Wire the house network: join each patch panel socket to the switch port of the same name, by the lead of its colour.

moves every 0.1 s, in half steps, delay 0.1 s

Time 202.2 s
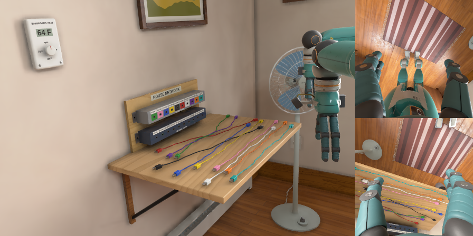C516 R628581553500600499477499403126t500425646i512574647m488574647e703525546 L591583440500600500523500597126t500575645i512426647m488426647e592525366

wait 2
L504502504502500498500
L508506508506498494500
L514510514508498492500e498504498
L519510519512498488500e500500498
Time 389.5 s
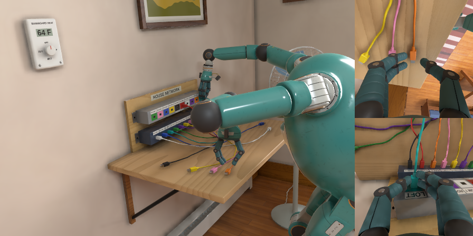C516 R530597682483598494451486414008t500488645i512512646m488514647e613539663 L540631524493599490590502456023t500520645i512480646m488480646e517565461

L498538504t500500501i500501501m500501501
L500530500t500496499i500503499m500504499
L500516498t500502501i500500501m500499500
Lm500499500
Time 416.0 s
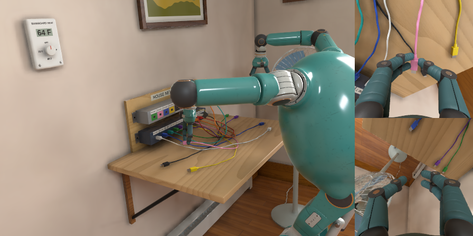C516 R612586689499599512400498508029t500477646i512523647m488522646e686528663 L501617567488599502508503400008t500516644i512493646m488487645e502551492

R498550432500522500500 L483436543504534498500
R498556428500522500500 L482430547506538500500
R498556428498522500500 L480430547506538500500
R498554428498524500500 L480428549506538498500
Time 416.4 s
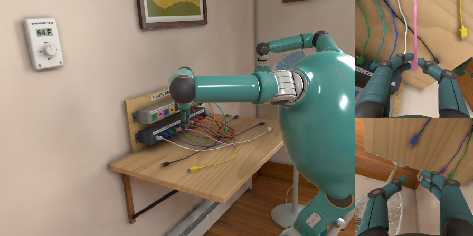C516 R612597673502599512403499524029t500477646i512523647m488522646e686530664 L497602576490599508481506402008t500516644i512493646m488487645e502548497

R498554430500524500500 L480430549506538498500
R496554428500522500500e476506507 L478438553506540498500
R498554428498522500500 L476452559504538500500
R498554428498522502500 L474478565504536500500
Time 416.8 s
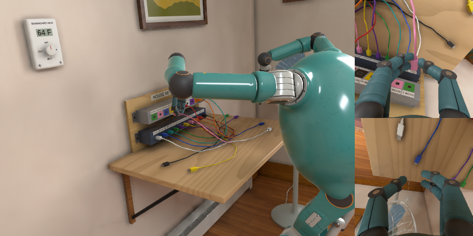C516 R611609658504599512408499540029t500477646i512523647m488522646e681532666 L492589588496599514454510412008t500516644i512493646m488487645e501546507

R498554430500524502500 L472506565504532498500e502508560
R498554430500524500500 L468534553504522498500e502514548
R496552432498522500500 L465546537
R498542444498518500500 L465538527
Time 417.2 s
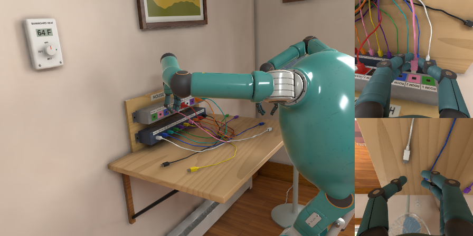C516 R611621642505599511417498555029t500477646i512523647m488522646e671537668 L486595600500599516440513421008t500516644i512493646m488487645e501549518

R499528460500512500500 L469516525
R499514478500506500500 L480506515
R500506492 L494502504
hold
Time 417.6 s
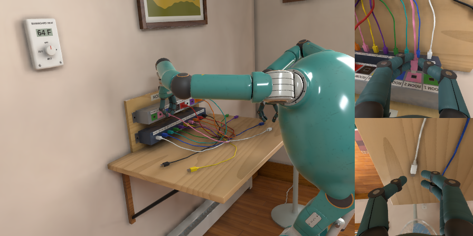C516 R611624637506599511420498560029t500477646i512523647m488522646e667540669 L481597603500599516440513421008t500516644i512493646m488487645e502550522

hold
L500500500
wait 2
L496500504498500502500
L490500508496498502500
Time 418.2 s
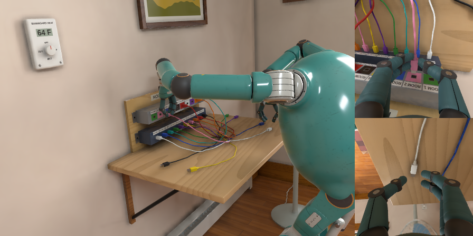C516 R611624637506599511420498560029t500477646i512523647m488522646e667540669 L481597603499599516441513421008t500516644i512493646m488487645e502550523

L488500510494496502500
L486502510
L488502510496498500500
L488500508498500500500
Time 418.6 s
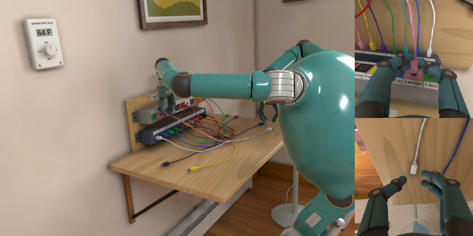C516 R611624637506599511420498560029t500477646i512523647m488522646e667540669 L479597605498599513442509419008t500516644i512493646m488487645e503550528

L488500508
L488500506
L492500506
hold
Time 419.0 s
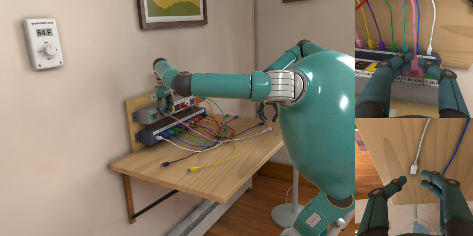C516 R611624637506599511420498560029t500477646i512523647m488522646e667540669 L477597606498599512442509419008t500516644i512493646m488487645e504550530

hold
hold
hold
L490498506
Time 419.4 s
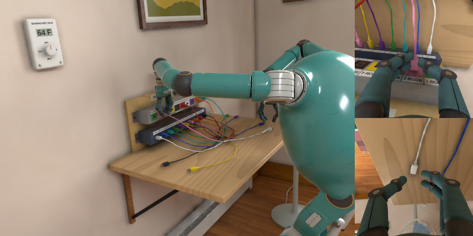C516 R611624637506599511420498560029t500477646i512523647m488522646e667540669 L477597607498599512442509419008t500516644i512493646m488487645e504550530

L484500511
L480500515
L479500517
L480500515
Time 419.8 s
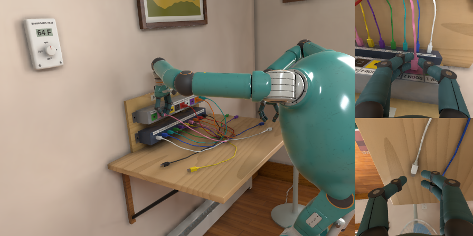C516 R611624637506599511420498560029t500477646i512523647m488522646e667540669 L475597608499599511442509419008t500516644i512493646m488488645e505550534

L484500511
hold
hold
hold
L488500508
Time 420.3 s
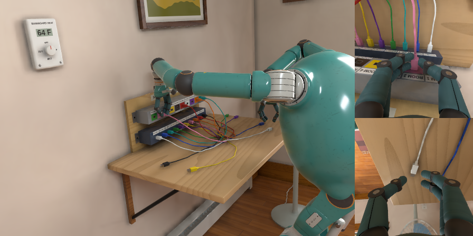C516 R611624637506599511420498560029t500477646i512523647m488522646e667540669 L475597608499599511441509419008t500516644i512493646m488488645e505550534

L494500504
L498500502
L500500500
L500500500
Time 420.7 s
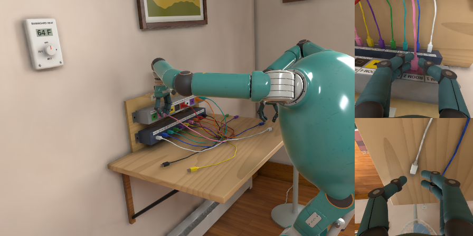C516 R611624637506599511420498560029t500477646i512523647m488522646e667540669 L475597608498599512442509419008t500516644i512493646m488488645e504550532

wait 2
Lt500489496i500510496m500507498
Lt500491497i500508497m500505498
hold
L500500500
hold
R500500500500502500500t500503500i500496500m500497501
R498506500500508500500t500504499i500497499m500499500
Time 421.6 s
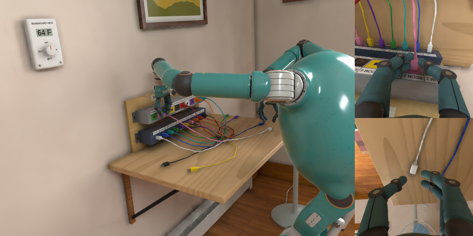C516 R611624637506599511420498560029t500477646i512523647m488522646e667540669 L475597608498599513442509419009t500516644i512492646m488487645e504550532

R496512498500516500500t500509497i500493498m500495499
R496516498500520500500t500503499i500498499m500498499
R496518498500522500500t500505498i500495499m500495499
R496518498500524500500t500497502i500501501m500500501e486506500
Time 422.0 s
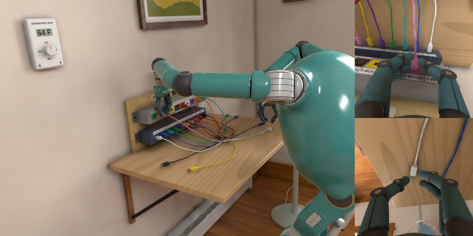C516 R610627637507599510428498569018t500483644i512518646m488519646e664542669 L475597607498599513442509419009t500516644i512492646m488487645e504550532

R496518496500522500500
R494522496500520500500
R496528498500518500500t500498500
R498532500500512500500
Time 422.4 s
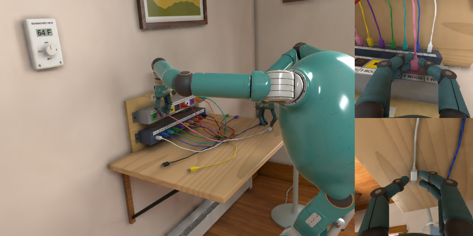C516 R609632636509599509440499580021t500481646i512518646m488519647e661544669 L475597607498599513442509419009t500516644i512492646m488487645e504550532

R500532500
R500520500
hold
hold
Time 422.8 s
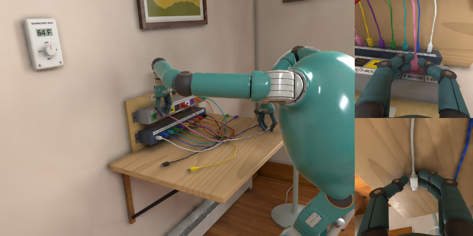C516 R609636636509599508443498582021t500480645i512518646m488519647e660547669 L475597607498599513442509419009t500516645i512492646m488487645e504550532

Ri500502501
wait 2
R498500498t500500501
Ri500503502
R496502498
R498504500i500503501
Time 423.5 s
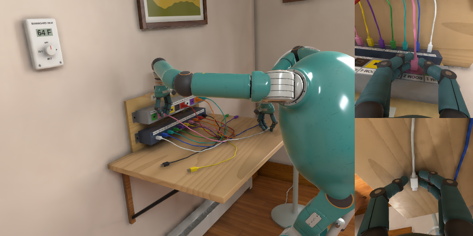C516 R609636636509599508443498582021t500480646i512518647m488519647e660547669 L475597607498599513442509419009t500516645i512492646m488487645e504550532

R498506500
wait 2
R500504500t500506500i500496501m500495500
R500502500
Rt500506500i500495500m500495500
Rt500506500i500494500m500494500
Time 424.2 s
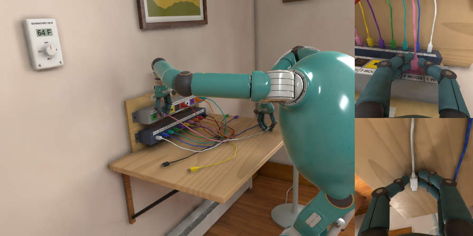C516 R609636636509599508443498582014t500485646i512516647m488515647e660547669 L475597607498599512442509419009t500516645i512492646m488487645e504550532

Rt500501500i500494500m500499500
Rt500500499i500494500
Rt500504498i500498499m500496498
Rt500510496i500495498m500492497
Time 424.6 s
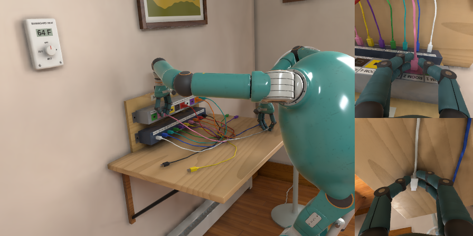C516 R608636636509599509443498582012t500485646i512512647m488515647e660547669 L475597607498599512442509419009t500516645i512492646m488487645e504550532

Rt500516494i500491496m500488496
Rt500519492i500487495m500485495
Rm500485494
Rt500517492
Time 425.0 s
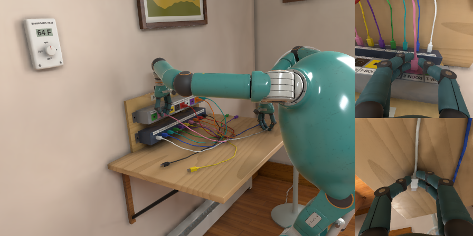C516 R609636636509599509443498582008t500488645i512512647m488515647e660547669 L475597607498599513442509419009t500516645i512492646m488487645e504550532

hold
hold
R500478498500498500500 Lt500492497i500506497m500504498
R498454498500492500500 Lt500498499i500498499m500499500
R490448500500480500500 Lt500505501i500489501m500493501
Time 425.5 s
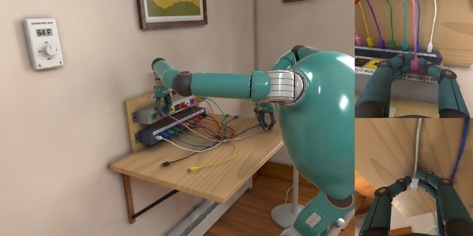C516 R608632636509599509441498581008t500488645i512512647m488514647e661544669 L475597607498599512442509419010t500516645i512492646m488486645e504550532

R484458503500468500500 L502496500t500507501i500486501m500491501
R480468503500462500500e492474494 L506478494t500508501i500486501m500492501
R480472503500462500500 L511458482500496500500t500504500i500493500
R478472503500462500500 L523456457498484502500m500498500
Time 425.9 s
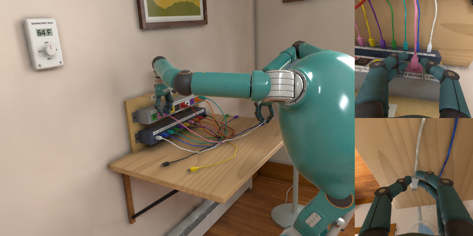C516 R604623636506599511422498563008t500488645i512512647m488514647e660539668 L477592606497599513443509419029t500524645i512478647m488478647e504547530

R480474503500462498500 L536472433496472502500
R478470503500462500500 L543480423498466502500
R480472501500462500500 L547492420496462502500e491486418
R480472503500462500500 L549508424496462502500e497484424
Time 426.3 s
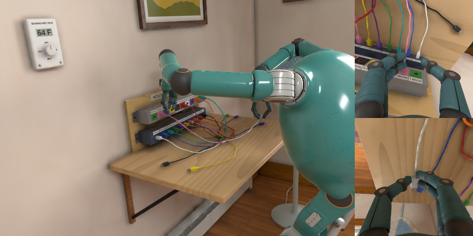C516 R600618637503599512407498538008t500488645i512512647m488514647e659536668 L485588590492599510464506407029t500524645i512477647m488477647e501545512

R480472503500462500500 L550524430496462500500
R480472503500462500500 L548534434496462500500
R482478501500464500500 L544544440494466500500
R484480503500472500500 L531536459496474500500
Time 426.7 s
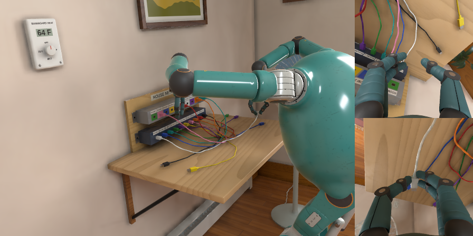C516 R595612637499599512401498510008t500488645i512512647m488514647e658534667 L496594576488599504490503401029t500524645i512477647m488477647e502544499

R490488502500482500500 L519528477496482500500
R494494502 L510516490498490498500
R498498500500498500500 L502506496
hold
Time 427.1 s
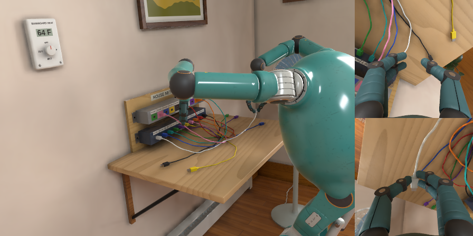C516 R594610637498599512400498502008t500488645i512512647m488514647e658533667 L498598572488599502499502400029t500524645i512477647m488477647e502545497

L500500500500500500500
hold
B500500501
B505501511
B514503528
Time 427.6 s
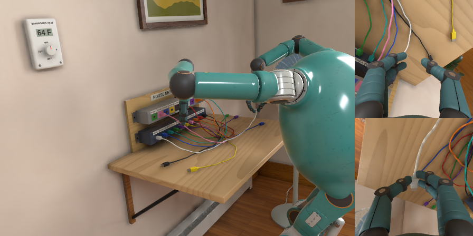C516 R593610637498599512400498502008t500488645i512512647m488514647e656533667 L498598572488599502499502400029t500524645i512477647m488477647e502545496

B522504544
B525505551
L496502502 B523505547
B517503534
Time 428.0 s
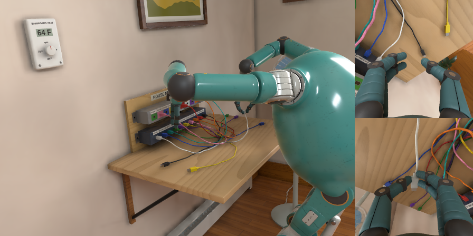C516 R572610636497599511401498489008t500488645i512512647m488515647e629533674 L486598559488599500512502401029t500524645i512477647m488477647e501545483

R504498498 B507501515
hold
hold
hold
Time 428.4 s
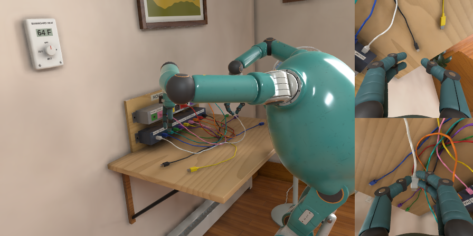C516 R566610635496599511401498484008t500488645i512512647m488515647e624533675 L483598554488599500516502401029t500524645i512477647m488477647e501545481

hold
hold
hold
hold
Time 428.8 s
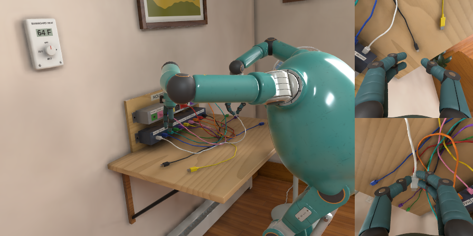C516 R566610635496599511401498484008t500488645i512512647m488515647e624533675 L483598554488599500516502401029t500524645i512477647m488477647e501545481

R488492502500492500500 L514516488500496500500
R472482505500482502500 L529534475500492500500
R458470507498472504500 L541548463500490500500
R450464510498466504500 L549554456500488500500
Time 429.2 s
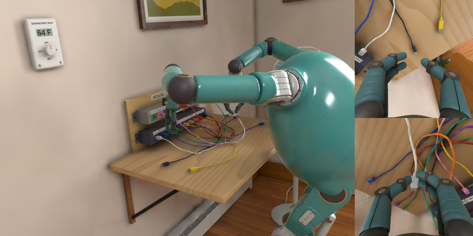C516 R562607636495599511403497476008t500488645i512512647m488515647e623533675 L488603551488599499520502402029t500524645i512477647m488477647e502546476

R444460514500462504500 L552560454500486500500
R444460512500460504500 L551558456500486500500
R442460512498460504500 L551558456500486500500
R442462512498462504500 L549556458500486498500
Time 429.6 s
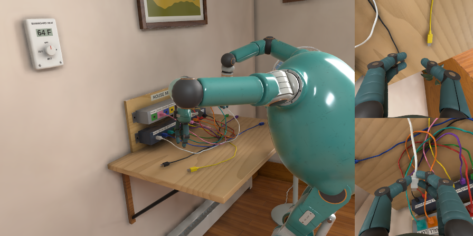C516 R550599638489599507414494449008t500488645i512512647m488515647e620531673 L499615541487599498530502405029t500524645i512477647m488477647e506547467

R444462514498462504500 L541546465500490498500
R442460514498460504500e476490487 L531534473500492500500
R440462514500460506500 L516518485
R434468514500462506500
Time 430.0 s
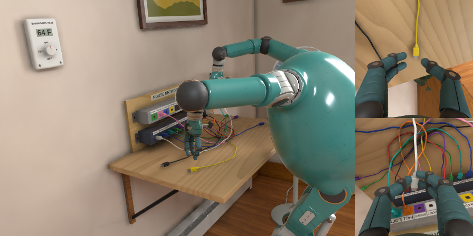C516 R538590641485599502433491427008t500488645i512512647m488514647e614530671 L507624534488599497537502407029t500524645i512477647m488477647e508548463

R429488518498466504500
R425510521498472502500
R439534522500484502500
R457548521
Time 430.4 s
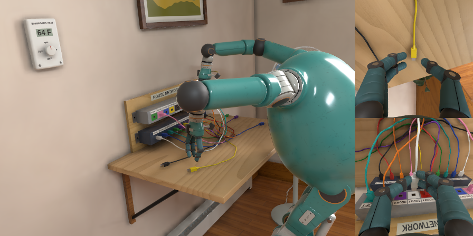C516 R522589644483598496451488413008t500488645i512512647m488514647e604535666 L507624534488599497537502407029t500524645i512477647m488477647e508548464

R469542523
R473524521
R482510515
R494502504
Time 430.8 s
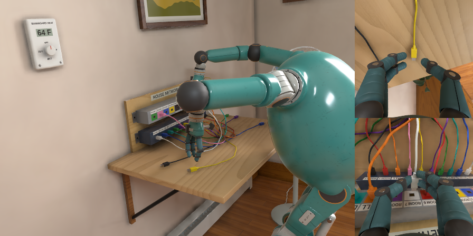C516 R515597649483598497452489413008t500488645i512512647m488514647e600539664 L507624534488599497537502407029t500524645i512477647m488477647e508548464

hold
hold
hold
R494500506498500498500
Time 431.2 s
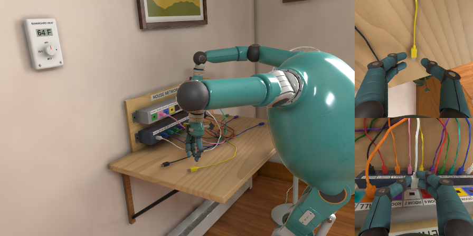C516 R515597649482598497452489413008t500488645i512512647m488514647e600539665 L507624534488599497537502407029t500524645i512477647m488477647e508548464

R488500512
R486500514498502498500
R486500512
R486500510
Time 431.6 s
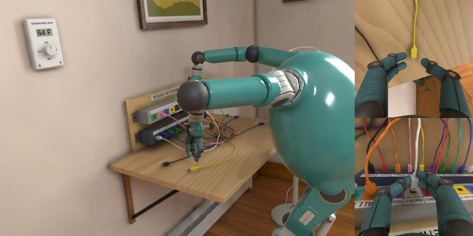C516 R513597652484599496451488414008t500488645i512512647m488514647e597540663 L507624534488599497537502407029t500524645i512477647m488477647e508548464

R488500508e488494490
hold
hold
hold
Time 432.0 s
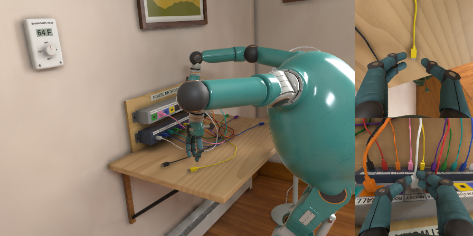C516 R511597653484599495451488414008t500488645i512512647m488514647e596540661 L507624534488599497537502407029t500524645i512477647m488477647e508548464

hold
R488498508
R482500513
R478500515
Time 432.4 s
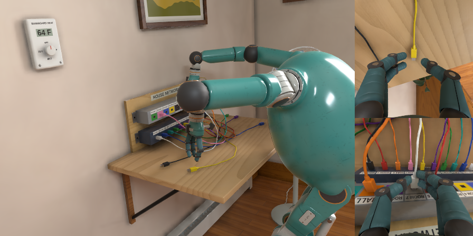C516 R511597653484599495451488413008t500488645i512512647m488514647e595540661 L507624534488599497537502407029t500524645i512477647m488477647e508548464

R477500519
R480500515
hold
hold
